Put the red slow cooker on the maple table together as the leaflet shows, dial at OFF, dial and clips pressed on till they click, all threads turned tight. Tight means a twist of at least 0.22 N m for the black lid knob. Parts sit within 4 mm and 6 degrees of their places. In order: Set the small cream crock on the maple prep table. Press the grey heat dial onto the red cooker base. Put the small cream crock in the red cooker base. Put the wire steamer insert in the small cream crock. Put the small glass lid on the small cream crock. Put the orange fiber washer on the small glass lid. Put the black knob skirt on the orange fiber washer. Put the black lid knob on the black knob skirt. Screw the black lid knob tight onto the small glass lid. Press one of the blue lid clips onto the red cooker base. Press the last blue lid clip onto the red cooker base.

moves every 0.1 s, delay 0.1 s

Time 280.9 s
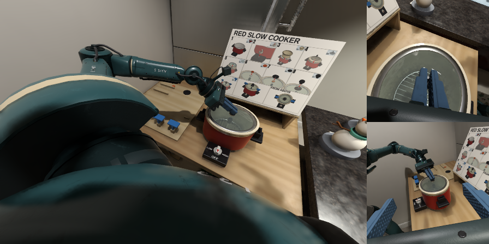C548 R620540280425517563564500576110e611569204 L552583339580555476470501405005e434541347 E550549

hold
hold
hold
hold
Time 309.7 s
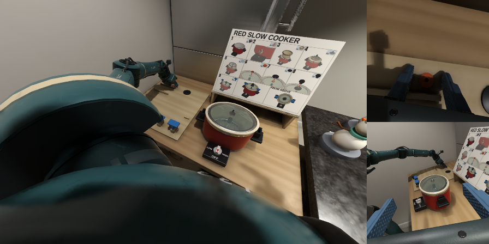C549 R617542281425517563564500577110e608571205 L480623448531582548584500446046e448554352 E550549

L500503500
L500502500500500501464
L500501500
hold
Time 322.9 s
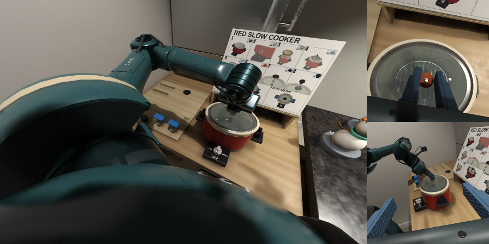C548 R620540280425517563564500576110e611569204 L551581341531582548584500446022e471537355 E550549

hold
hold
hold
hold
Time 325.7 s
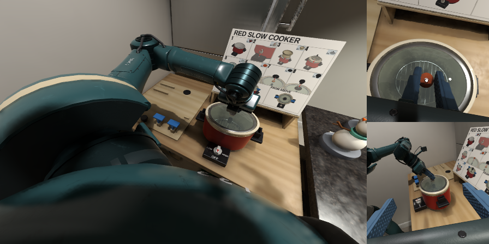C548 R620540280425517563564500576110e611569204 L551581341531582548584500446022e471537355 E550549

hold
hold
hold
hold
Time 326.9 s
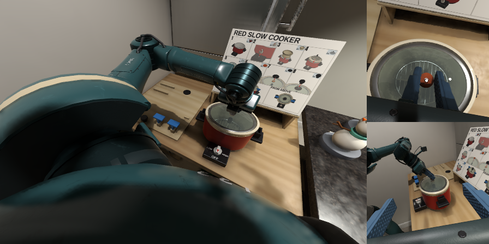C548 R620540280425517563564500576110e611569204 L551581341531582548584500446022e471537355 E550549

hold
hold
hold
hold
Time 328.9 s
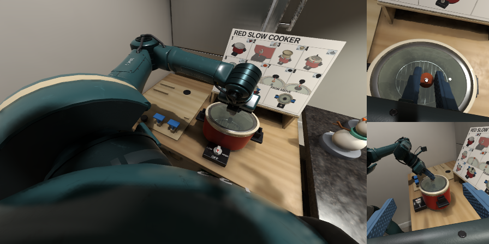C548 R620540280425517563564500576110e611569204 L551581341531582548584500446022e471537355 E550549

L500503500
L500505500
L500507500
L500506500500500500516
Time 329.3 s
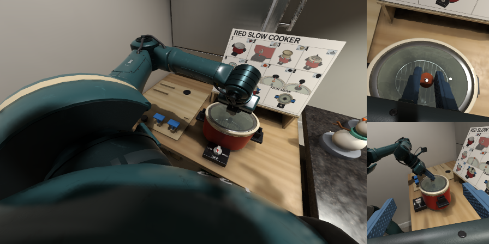C548 R620540280425517563564500576110e611569204 L552583341531582548584500446022e471538355 E550549

hold
L500501500
hold
L500498500500500500534
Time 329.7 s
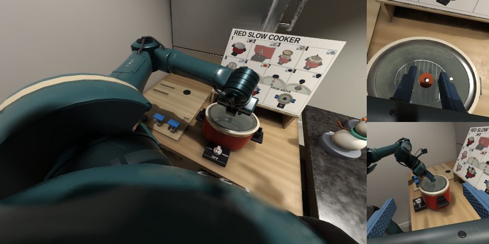C548 R620540280425517563564500576110e611569204 L552584341531582548584500446038e471538355 E550549

L500487500
L498475502
L491475515501500499500e482488500
L482484530503500498500e465493499
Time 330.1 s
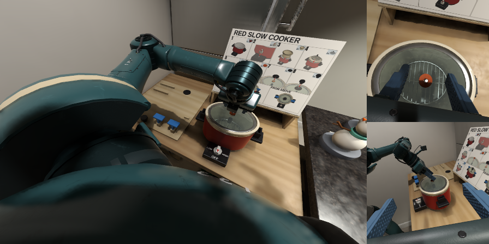C548 R620540280425517563564500576110e611569204 L551577342531582548584500445069e468535355 E550549

L476492540504500497500e455498496
L474497543504500497500
L474498544504500497500
L474499544504500498500
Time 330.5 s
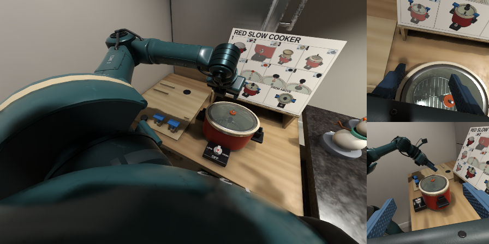C548 R620540280425517563564500576110e611569204 L540573359534578553584500446072e447535352 E550549

L474500544504500498500
L474502544504500497500
L474507543504500497500
L474511543504500497500
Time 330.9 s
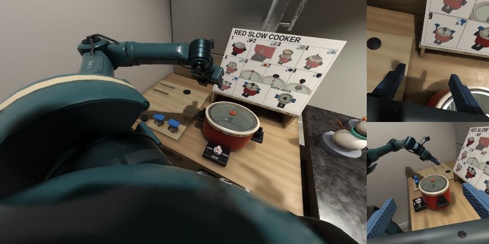C548 R620540280425517563564500576110e611569205 L529574379537573557584500446072e431537346 E550549

L476518540504500497500
L477524538505500497500
L479529535505500497500
L480533533504500497500
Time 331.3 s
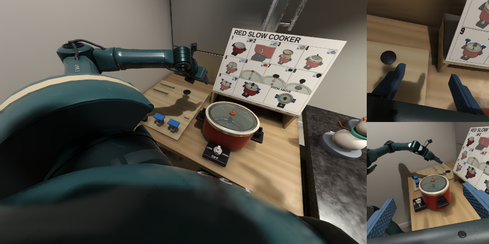C548 R620540280425517563564500576110e611569205 L518582396540568562584500445072e424538341 E550549

L481534532504500497500
L481535531504500497500
L481535531504500497500
L482535530504500497500
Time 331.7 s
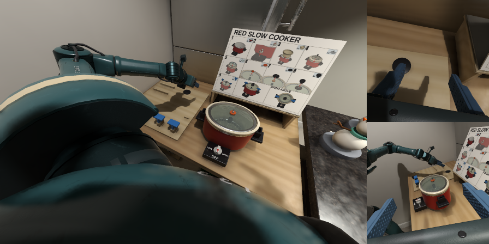C548 R620540280425517563564500576110e611569205 L509597410543562566584500445072e423539341 E550549

L484532527503499497500
L487526523503499498500e510503507
L493515513502500499500
L498504504
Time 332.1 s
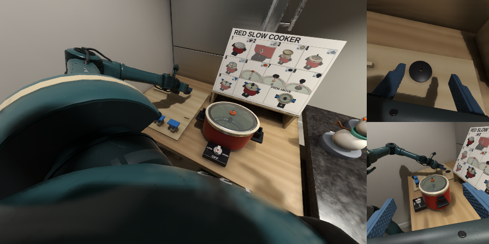C548 R620540280425518563564500576110e611569204 L503610421545557569584500446072e427541343 E550549

hold
hold
hold
hold
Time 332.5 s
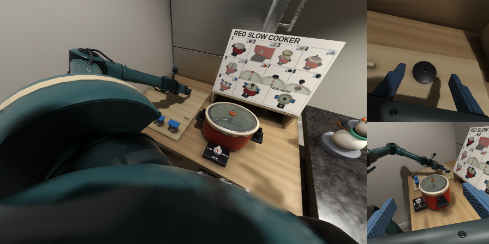C548 R620541280425517563564500576110e611569204 L503611421545557569584500445072e427542343 E550549

hold
hold
hold
hold
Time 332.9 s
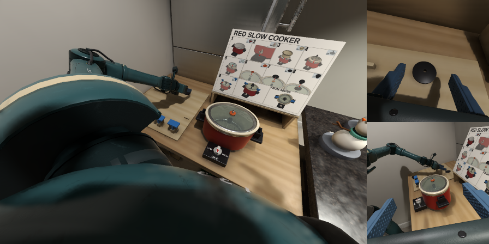C548 R620541280425517563564500576110e611569204 L503611421545557569584500446072e427542343 E550549

hold
hold
hold
hold
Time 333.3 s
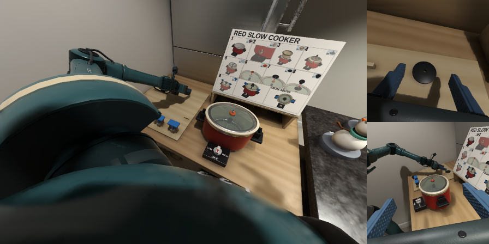C548 R620541280425517563564500576110e611569204 L503611421545557569584500446072e427542343 E550549

hold
hold
hold
hold
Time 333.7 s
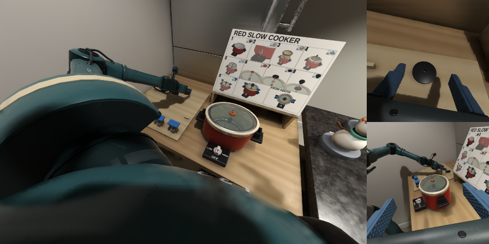C548 R620541280425517563564500576110e611569204 L503611421545557569584500446072e427542343 E550549

hold
hold
hold
hold
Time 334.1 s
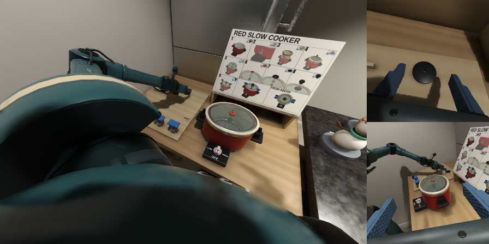C548 R620541280425517563564500576110e611569204 L503611421545557569584500445072e427542343 E550549

hold
hold
hold
hold
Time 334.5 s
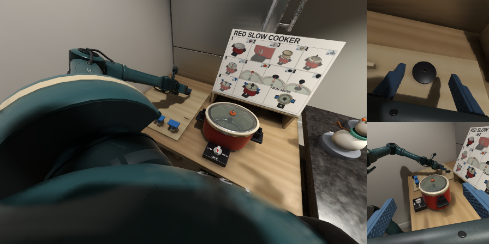C548 R620541280425517563564500576110e611569204 L503611421545557569584500445072e427542343 E550549

hold
hold
hold
hold
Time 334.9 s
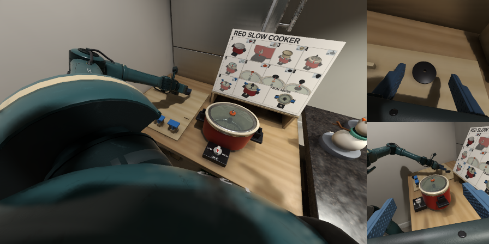C548 R620541280425517563564500576110e611569204 L503611421545557569584500446072e427542343 E550549

hold
hold
hold
hold
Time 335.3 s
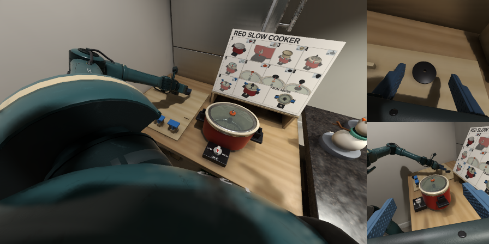C548 R620541280425517563564500576110e611569204 L503611421545557569584500446072e427542343 E550549

hold
L504507507
L508514514
L509517516
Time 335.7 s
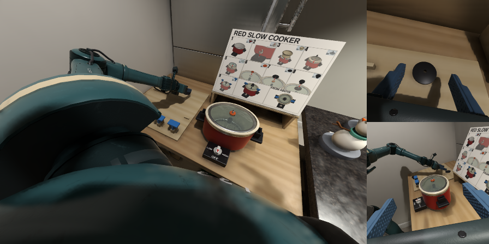C548 R620540280425517563564500576110e611569204 L504613424545557569584500445072e431543345 E550549

L507515514
L504512508
L502509504
L501508502
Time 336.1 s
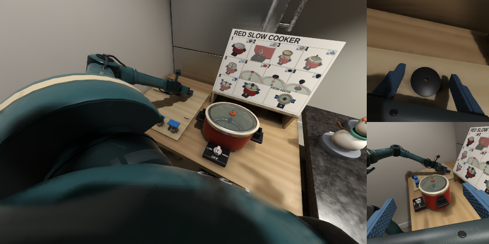C548 R620541280425518563564500576110e611569204 L506619428545557569584500445072e435548347 E550549

L500506501
L500504500
hold
hold
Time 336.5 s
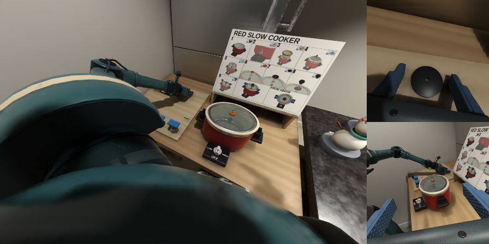C549 R617542281425517563564500577110e608571205 L503622430545556569584500446072e432552347 E550549

hold
hold
hold
hold
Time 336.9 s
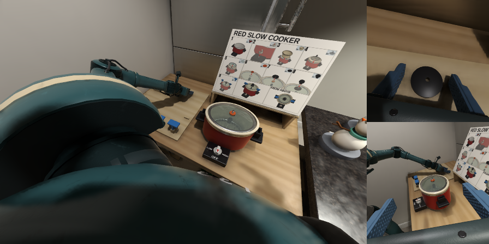C549 R617542281425517563564500577110e608571205 L503622430545556570584500446072e432552347 E550549

hold
hold
hold
hold
